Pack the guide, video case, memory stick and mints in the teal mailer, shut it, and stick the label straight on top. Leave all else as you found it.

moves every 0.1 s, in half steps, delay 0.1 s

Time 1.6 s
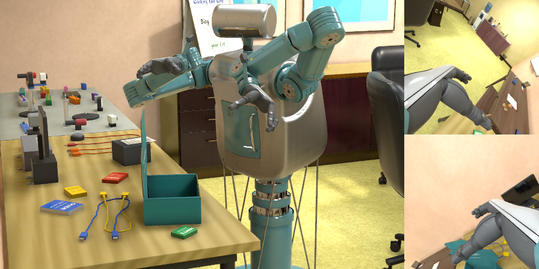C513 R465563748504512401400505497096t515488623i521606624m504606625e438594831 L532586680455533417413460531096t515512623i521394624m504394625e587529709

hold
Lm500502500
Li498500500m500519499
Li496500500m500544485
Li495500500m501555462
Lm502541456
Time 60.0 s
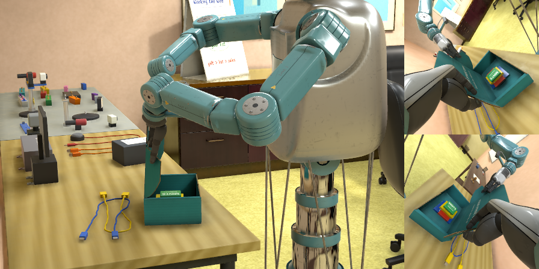C513 R463608718483599499502499400000t515536623i517552622m507543564e503536799 L466608661482598500508501400007t514472626i516444626m506457575e530571595

R520504471501498516500t501510497i500497499m500501499e489478483 L518506533497504514500t502485496i501511496m500500497
R527510484500498524500i500496499m500501499e498482498 L528512522497502522500t502483495i502512495
R536514494500498528500e511510519 L533516512498500528500m500500497
R540520497498498532500e526554534 L538518503498500534500m500500497
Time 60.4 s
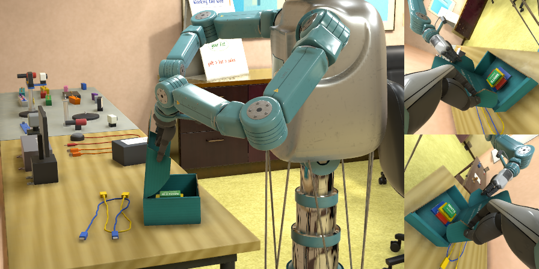C513 R467610714471596499503499400000t515538623i517552623m507545563e502532798 L470610665471596498507500400000t516466624i517452623m506456572e533573594

R540524499498500536500i501495498e537580538 L538522503498502536500m500500497
R538526501499500538500 L538526503499502538500m500500497
R534530502499500540500 L536528504497500538500m500500497
R532532502499502540500t501509497 L534532504497500538500m500500497
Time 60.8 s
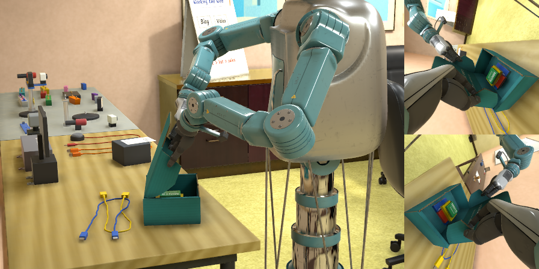C513 R476615714444583497504499400000t515538623i517552623m507545563e512551807 L478615666443582497507501400000t516465624i518452623m506456568e550578588

R530534502499502540500 L532534504499502538500
R528538502499500540500 L530536502499502538500m500500497
R526540500499500540500 L528540502496500536500
R522542501499502538500t500509497 L524542502497498538500
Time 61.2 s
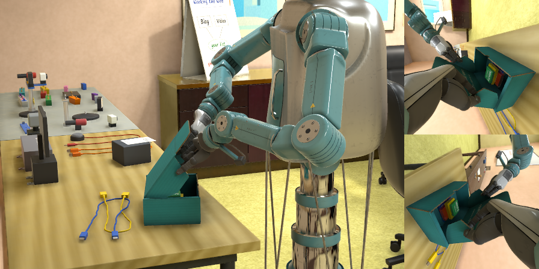C513 R482621714423564496504498400000t516538623i517552623m507545563e524567809 L484621666423564497506502400000t516465624i518452623m506456564e566584588

R520546501499502538500 L522544503497500538500m500499498
R516548503499502540500e559560488 L520546501497500538500
R514548503499502540500 L516546501497500538500
R510544501500500534500 L512542501496500532500
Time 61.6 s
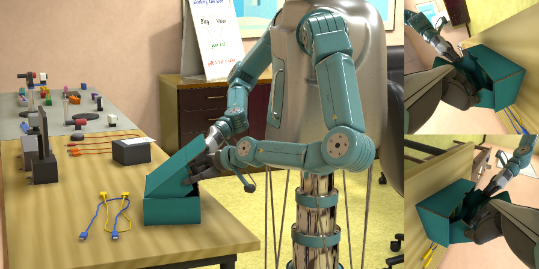C513 R485628714410543495504497400000t515538623i517552623m507545563e534577807 L487628666410543496505503400000t516465624i518452623m506455563e580589595

R506536502502500528500t500508498 L508536501496498526500t500491497
R502524500501500518500t500504499i500498499 L506524500497498516500t500496499i500502499
R500512500t500499500i500501500 Lt500501500i500499500
R500504500 L502504500i500499500
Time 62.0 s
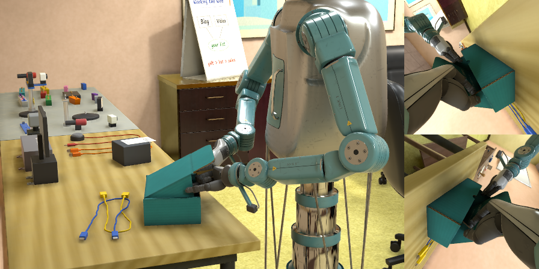C513 R487633714404528495505497400000t515537623i517552623m507545563e541584804 L489633666404527496505502400000t516466624i517451623m506455563e591594606

R500502502t501499499i500502500 Lt500501500i500498500
R504500502t501499499i500503500 L508502499t501502500i500498500
R510498501t501498499i500504500 L514498499t500503500i499496500
R522494501 L522494501t500505500i499489502m500501505
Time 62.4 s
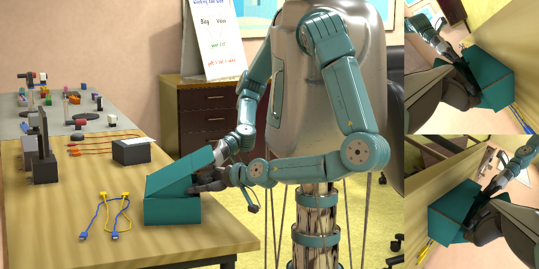C513 R488633715404528495505498400003t514532623i517555622m507545563e541584804 L491633667404528495506502400002t516469624i517449623m506455563e593594606

R532492502 L530492502i498488502m500501504
R534492502 L534492502t499502500i498490502m500501508
R530492502m500500501 L530490502m500500505
R520494503t500498501i499504502m500500502 L520494501i500497500m500499504
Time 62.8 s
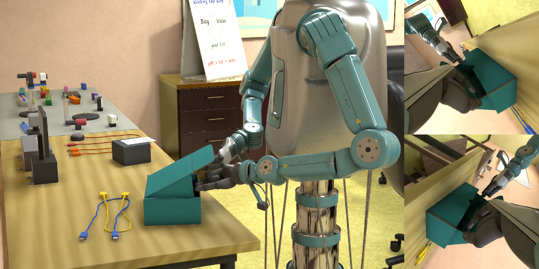C513 R495631715404528495504498400004t515532623i517557623m507545563e545585806 L497631667404528495506502400011t515472624i515436625m506457570e600592606

R508498501i498506502m500499507 Lt500499500m500500502
Rt500497501i498506502m500499504 Li500499500m500500502
Rt500498501i499504501m500499507 Lm500500502
Rt500498501i500503501m499500505 Lt500502500i499498500m500500502
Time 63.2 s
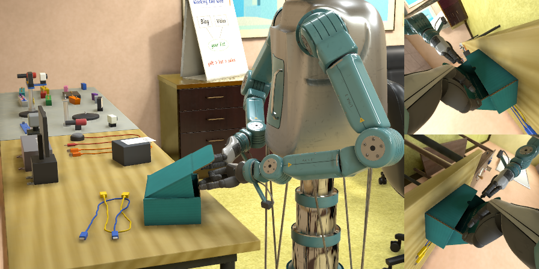C513 R496631715404528495504498400009t515529624i515564625m507544569e545585806 L498631667404528495506502400011t515472624i515435625m506456573e601591607

R504498498502500502500i500503500m499500505 L501500492500500498500t500508500i500492500
R512494493504496504500t500499500 L505498482500500494500t500513500i500487500
R523490486510490505500m500500502 L511498461499498486500t500517500i500484500
R533488482515486509500 L516496441497498478500t500518500i500483500
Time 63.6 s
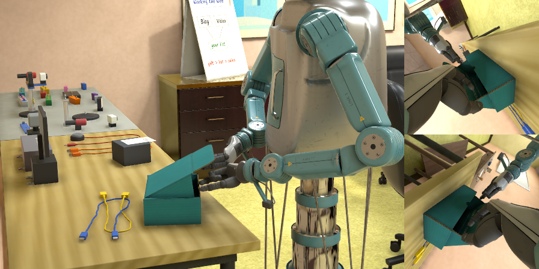C513 R498630713404526493508502400012t515528624i515566625m506544574e545585806 L500631663406533494506501400029t515484624i515422625m506456574e600588602

R544482475519480511500e492498499 L515494425496498472500t500518500i500483500
R552480468523476513500 L509490421496496468500t500517500i500484500
R550478469525476514500 L490482435496496464500t500512500i500489500
R548478473525476514500 L465470456496496464500
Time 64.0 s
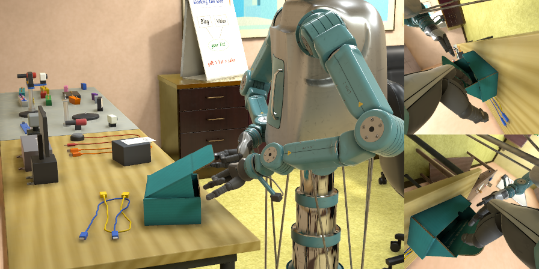C513 R509625707404519481523519405012t515528624i515567625m506543574e544585806 L501629647416553491508496400061t515505624i515401625m506456574e591575582

R537482478525476514500 L442464478496496466500e390454447
R525486484523478513500 L429460495496496468500e390474475
R515488489521478513500 L422458505496496468500e389490493
R508490495523476513500 L412454510496496466500e385500512
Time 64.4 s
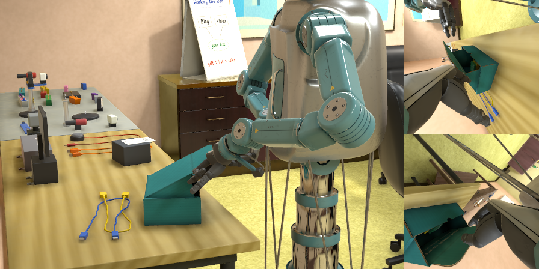C513 R515622702406514468535538414012t515528624i515567625m506543574e540583805 L488622644431571486510490401064t515507624i515400625m506456574e568568576

R502492498525476514500 L409452514496498464500e384508528
R500492498525476514500 L415456518498498464500
R500494498525476514500 L429468521498498468500
R500492498525476514500 L446484526497498478500
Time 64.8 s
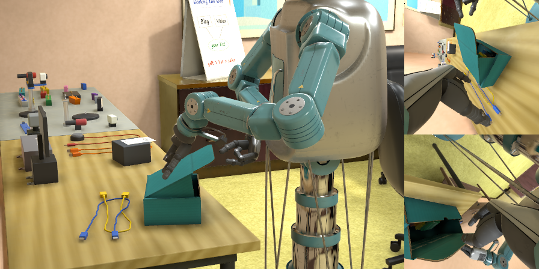C513 R516620701412512453544557431012t515528624i515567625m506543574e532578806 L471614648452586483508485401064t515507624i515400625m506456574e545570583

R500492498525476514500 L460500529497498484500
R502490498525476514500 L472512532499498486500
R500490496525474514500 L476516532499498486500
R500490496525474514500e445460480 L478518534499498486500
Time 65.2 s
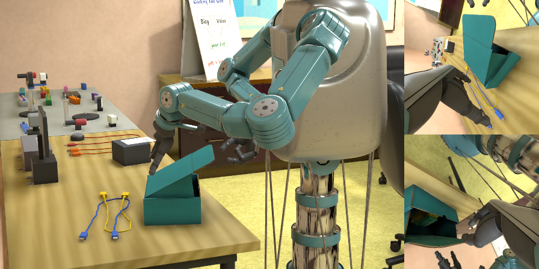C513 R516618700421513440548573452012t515528624i515567625m506543574e523571804 L464616654463591481507482402064t515507624i515400625m506456574e534572593

R498490496525476514500 L478518534497498486500
R494488494525476512500 L478518534497498486500
R487484493525476512500 L478518532499498486500
R483482489525476514500 L478518532499498488500
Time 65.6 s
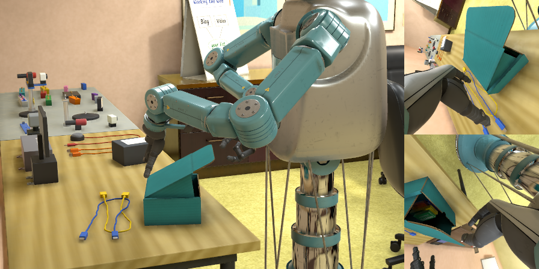C513 R515615699432517429547585475012t515528624i515567625m506543574e511562798 L460620662473594479507480402064t515507624i515400625m506456574e525573602

R481482487525476514500 L478518532497500486500
R481482487523480513500 L478518534497500486500
R483484491519484509500 L476518534499498486500
R489490493513488507500 L476520532499498486500
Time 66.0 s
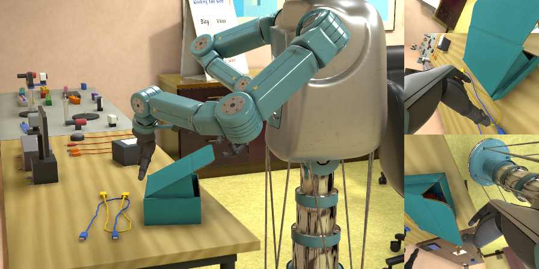C513 R512612697441524423541591497012t515528624i515567625m506543574e501550790 L455624669483596477505478403064t515507624i515400625m506456574e518573613

R494494494506492504500 L478520532499498486500
L478518534497498488500
L480516531497498488500
L482514529499500488500
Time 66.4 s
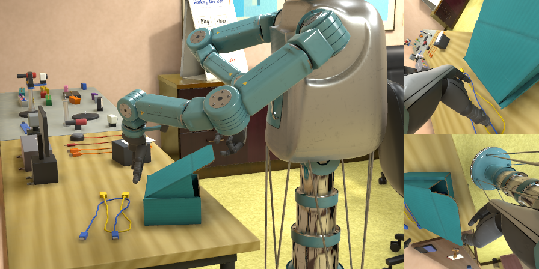C513 R511611696444525421539592501012t515528624i515567625m506543574e500547788 L452627675492597476504476403064t515507624i515400625m506456574e513571623

L483514523499500490500
L489510515500498494500
L495504508
L498502504500500500500
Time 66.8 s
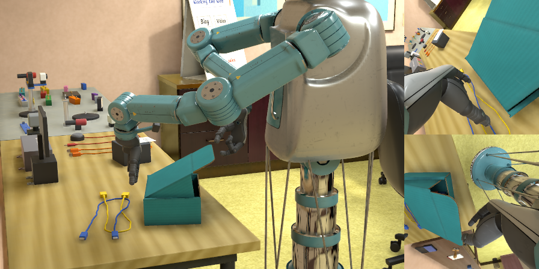C513 R511611696444525421540592501012t515528624i515567625m506543574e500547788 L449630679499597475503475403064t515507624i515400625m506456574e509568634

hold
hold
R494504500500500502500 L500504500
R488508499 L504508500
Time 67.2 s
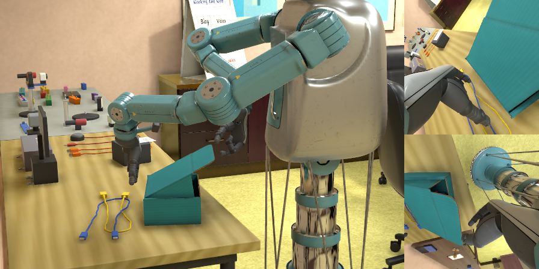C513 R511611696444525421539592501012t515528624i515567625m506543574e500547788 L449630679499597475503475403064t515507624i515400625m506456574e509567635

R478514497500502502500 L508514499
R470518498t501502500i500499500 L510518497
R466518498t500505500i500497500 L512520499498500500500
R468516500 L512520499
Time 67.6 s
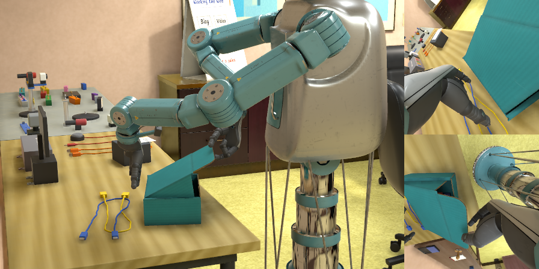C513 R505615695442524422538592501010t515529624i515566625m506543574e500547788 L451634679499597475503475403064t515507624i515400625m506456574e510570634

R478510499t500504500i500496500 L512516501
R486506499t500504500i500496500 L514510501
Ri500496500 L514506501
Rt500504500i500496500 L512504499
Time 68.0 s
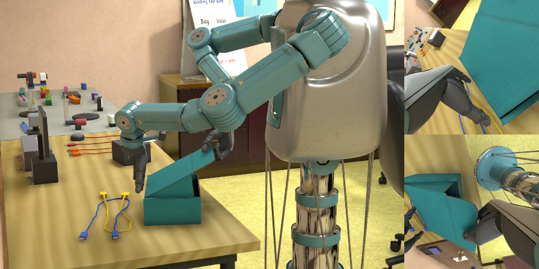C513 R501617695443524422538592501003t515534624i516561625m506543574e500546788 L454636679499597475503475403064t515507624i515400625m506456574e512572632

Rt500504500i500496500 L508502499
Rt500504500i501496500 L504500500
Rt500504500i501496500 L502500500
Rt500501500i501496500
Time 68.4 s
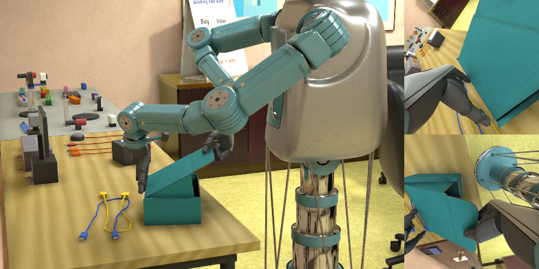C513 R501617695442524422538592501000t515538624i516557625m506543574e500546788 L455637679499597475503475403064t515507624i515400625m506456574e512573631

R500502500t500499500i500496500
Ri500496500
Rt500507498i500495498
Rt502519493i503485493m500500497
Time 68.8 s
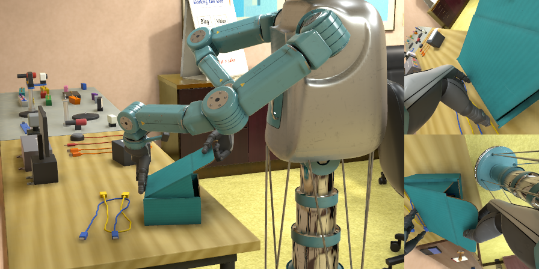C513 R501617695442524422538592501000t515537625i516553626m506544574e500547788 L455637679499597475503475403064t515507624i515400625m506456574e513573631

R500502500500498504500t503528487i505477487
R502506500501498512500t504529486i505475486m500500497
R502512502499498522500m500500497
R502512502500500530500m500500497
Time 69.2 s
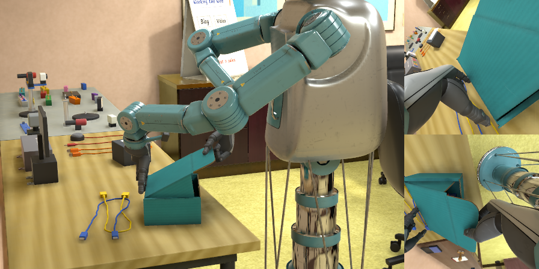C513 R501617695442521421533595501000t516540624i517551624m506544571e500548788 L455637679499597475503475403064t515507624i515400625m506456574e513573631

R498504500500502532500m500500497
R492492501500504528500m500500497 Li501500500
R484484499500506526500
R480480499500508524500m500500497
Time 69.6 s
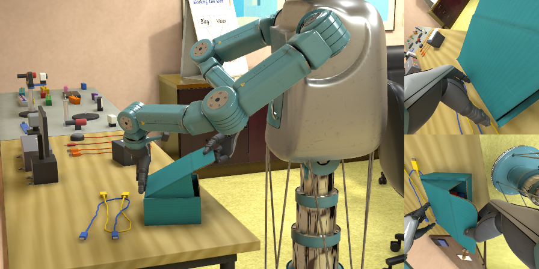C513 R501617695438508422512599501000t516540624i517552624m506544567e503556787 L455637679499597475503475403064t515507624i515400625m506456574e513573631

R478480499498510524500 Li501499500
R474482498498512524500t502529486m500500497
R472488498498512524500 Li502500500
R470492498498514524500
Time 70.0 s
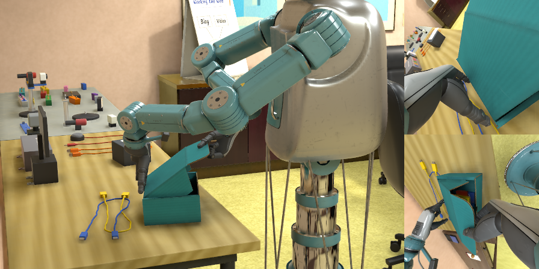C513 R496612695432495427493600500000t517539624i517552624m506544564e504561785 L455636679499597475504475403064t515507624i513399625m506456574e512573631

R474496500497512518500t501529486m500501498
R484500501499506510500 Li504500500
R490502501
hold
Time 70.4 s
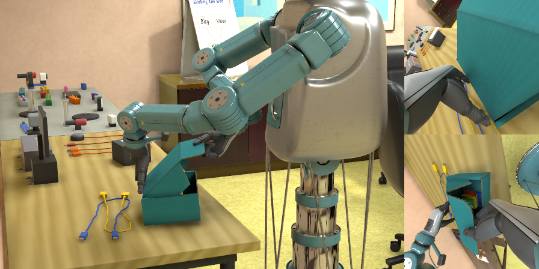C513 R494611695430489430485599499000t517539624i517551624m506545562e504563783 L454637679498597474505475403064t515507624i513400625m506456574e512573631

Li505499501
R490506501500506506500
R486512501499510512500 L506502504
R482516501497514516500 L508502503i505501501
R482520501497514516500 L510502503502504496500
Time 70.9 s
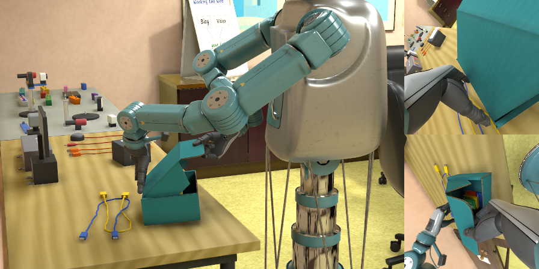C513 R493612695428485432480598499000t516539624i517551624m506545562e506567781 L454636679498597475505475403064t515507624i514399625m506456574e513573631

R480522501497514518500e523542486 Li505500501
R478528501497514522500e531548488 L504502502500504498500
R478530501497512520500
R478528501499508514500
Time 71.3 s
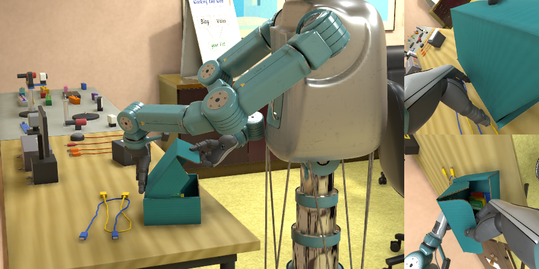C513 R490616695426474439467595499000t514540624i517551624m506545562e510574779 L455637679499597475504475403064t515507624i516400626m506456574e513573631

R482524503t502514495i502487495 L506502500
R488516503500500496500t501499500i500499500 L508502501498498498500
R492514503501500488500t501499500i500501500 L510500501494496498500
R494512502501502484500t502500500 L510498503490494497500i503499499
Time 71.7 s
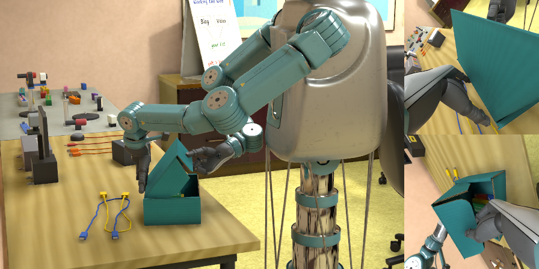C513 R487620695426469441463593499000t512537624i517552625m506545562e512577777 L455636680500597474506474404063t515507624i516401626m506456574e513573631

R496508500501502480500t502504499 L510498505488490497500
R498506498502500474500t502504499i500501500 L512496505484488497500i503498499
R500506500502500470500t503500499i499506500m500500501 L512494505480486495500i502497498
R500508500502500470500t504496499i499512500m500499505 L510494505480484493500i502497498
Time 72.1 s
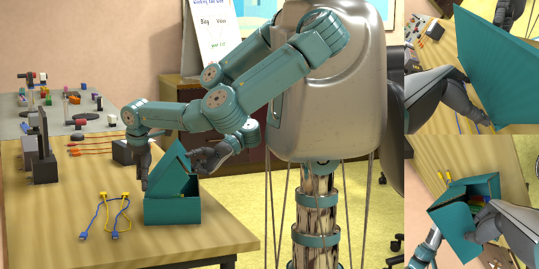C513 R487622695422482441477597500003t511532625i517554625m506545562e510574780 L457635680504593464514464408063t515507624i516402626m506456574e512572634

R502508500502500470500t505501499i499509500m500500504 L511496507482482493500i503496498
R502504500502500470500t505498498i499510500m500499507 L511496507484482495500i503495497
R502504500500502470500t505501499i500504501m500500504 L509496507486482495500i503493497
R504506500500502470500t505498499i500506501m500501504 L509496507486484493500i503493497
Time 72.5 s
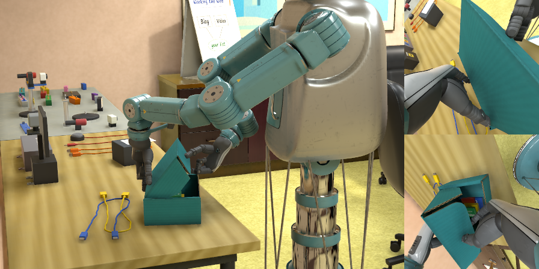C513 R487623695420497441496600500014t513526625i516564625m506545567e509571781 L458634681512588455524453415064t515507624i515400626m506456574e510570637

R504506502502500468500m500500502 L507496510487484493500
R504504504502500466500m500500502e480466505 L507498510492484495500
R506504504502500464500m500500502 L507500508496484496500i502497500
R506504502501500462500t505506499m500500502 L506500506498486498500i502498500
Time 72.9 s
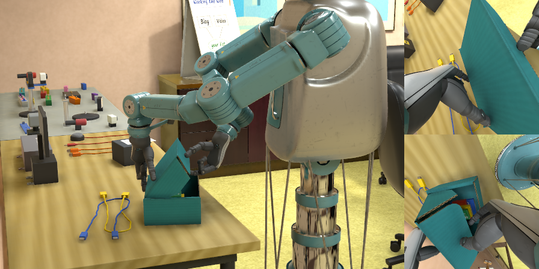C513 R489624695421515441518598501024t514518624i516570626m506544571e506566783 L459633681521583449533445424065t515507624i516397623m506456574e509569642

R506502502501500462500t505507499 L506500506498486498500
R506500502501500462500t505508499m500499501 L506502506500486498500t502500500i501500501
R508502499501500460500t504507500m500499501 L506502506502486500500t504500500i501501501
R508504499501502460500 L508502503504486502500t507500500i501502501
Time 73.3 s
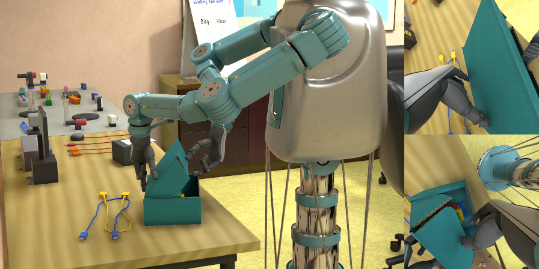C513 R492625695429538441546589502019t516523623i516571626m506544574e501556784 L460633682528583451542444429066t510507624i516396624m506456574e509569643

R508508499501502462500 L508504499508488503500t508499501i501503501
R510514499500500464500 L510506497513490507500t509499501
R512522499500500468500t502500501 L510508497515490509500t509499501i500503501
R510528499500500472500t501498501 L512508495515490511500t509498501
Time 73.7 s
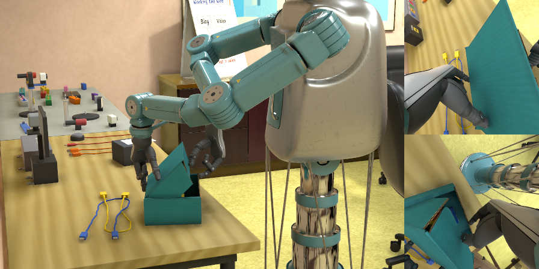C513 R495629695441556442568573502014t517528623i516571626m506543574e499551783 L461633682528587459549450429066t512508624i516398625m506456574e512573636

R510532499501500478500t501496501 L512510495515490511500t509498501e523522452
R512532499501500482500t500495501 L512510495517490511500t509498501i499503501
R514524505501500484500t500494501 L512512495517492511500t509498501
R515510513499500490500t500494501 L512512495515492511500t509498501
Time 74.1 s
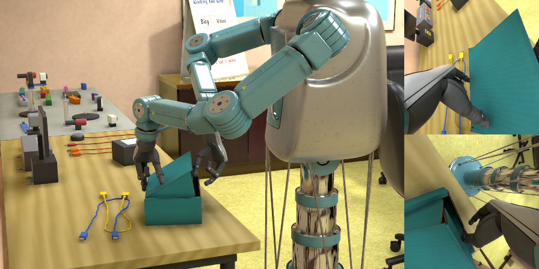C513 R498636695450565442578562502015t517527624i516571626m506543574e498551780 L462634682523593470557462427065t513507624i515399625m506456574e516577628

R514498523t500493501 L512514495513492511500t506497501i500501500
R512490531500502498500t499493501 L512516495513494509500t503494501i500504501m500500499
R510486533t499493501 L510514495511496507500t502490502i500508502m500500497
R510486533t499494501 L510516495511496507500t502486503i500510502
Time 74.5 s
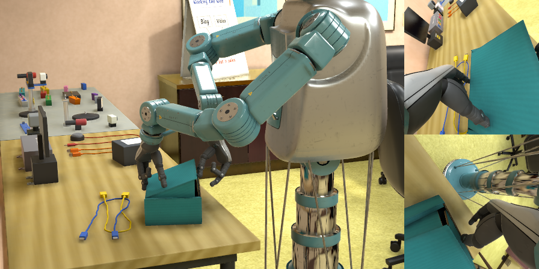C513 R501635701452566442580560502019t516523625i516571626m506543574e500550786 L463635682517596478562472427063t513508624i515402626m506456573e520580623

R512486533 L510518493511496509500t503487503i501508502m500500497
R512486531t500502500 L510518493511498509500m500500497
R512488529t500503499 L510516493511498509500t503487502i501508501m500500497
R510490523t500503499 L510516495511498507500t503486502i501510502m500500497
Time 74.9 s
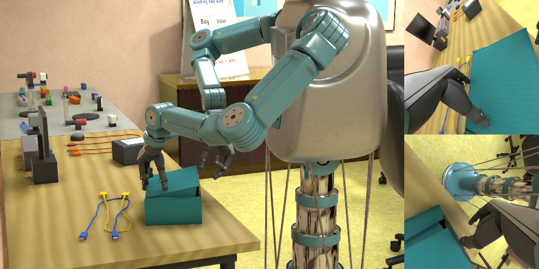C513 R504632708452566442580560501022t515520625i516571626m506543574e502547793 L463636681512598484565480426061t513506625i514403626m506456569e523582619

R505494516t500502499 L508516495m500500497
R502496506 L506514496504500502500t503488502i501508502m500500497
Lt503490502i501507501m500500497
Li501506501m500500497
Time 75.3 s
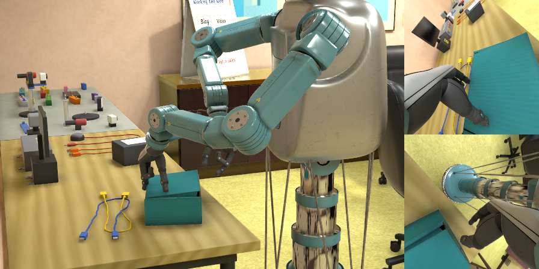C513 R505631711452566442580560502019t515523624i516571626m506543574e503547796 L464636681510599487566484427061t512506624i514403626m506456566e524582618

Lt503490502m500499498
hold
L508514495t503486502i501509501
L508506495t503476502i501519502m500500501
L508498495t503466501i502528501
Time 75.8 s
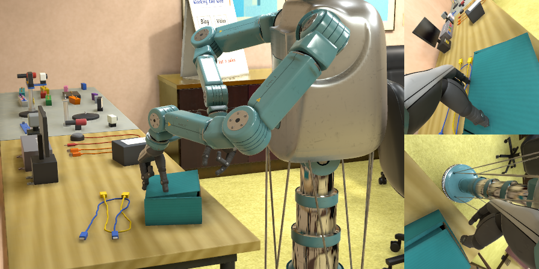C513 R505631711452566442580560502019t515523624i516571626m506543574e503547796 L463636681510599488566484426061t513506624i514404626m506455563e525583618

L512486497502504502500t503468501i502527501
L518480501502510504500t502477499i502519499m500500499
L528480506505520508500t502470492i503528490m500499499
L537486510505528510500t500496499i499498498m500501510
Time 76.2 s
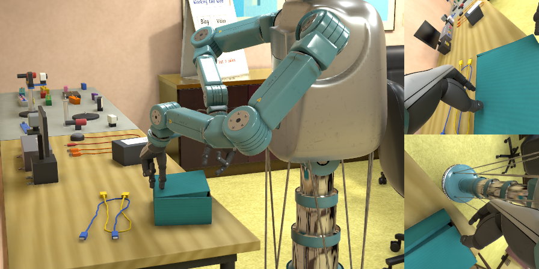C513 R505631711452566442580560502019t515523624i516571626m506543574e503547796 L466633681507599488562486423011t516473625i516437628m506455563e526582615

L541492509505532510500t499505500i498490499m500501511
L533496508505526508500t499517502i498481502
L516498505t499517501i499485500m500500502
Lt500518500i500484499m500500501
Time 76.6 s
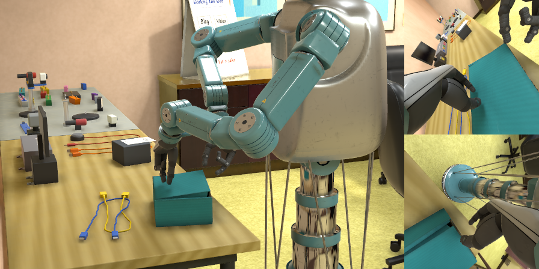C513 R505631711452566442580560502019t515523624i516571626m506543574e503546796 L473631683498600491547492412016t515474624i515431626m506456574e529583611

Lt500517500i500484500
L500500500500500500500
L500496502500502500500i500495500
L498488504498506500500
